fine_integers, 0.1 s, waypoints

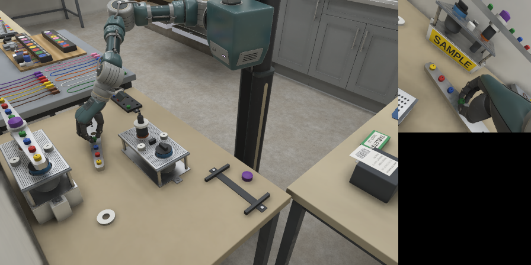R 624 54 836, 2 -2 -100, 97 22 1, 9, tips 15 36 123, 24 61 126, 6 58 124, -10 42 59, -21 41 54. Base. Camera 666 937 1458, -36 -71 -60, -89 46 -1
62360,5441,83602,19446,24367,-65,882,1497,3561,12350,2417,6091,12566,571,5796,12447,-979,4185,5879,-2139,4067,5352,0,0,0

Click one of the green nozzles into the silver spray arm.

62328,5402,83497,19412,24328,40,727,1399,3570,12345,2323,6074,12554,570,5717,12425,-988,4182,5873,-2103,4068,5368,-13,-17,-7
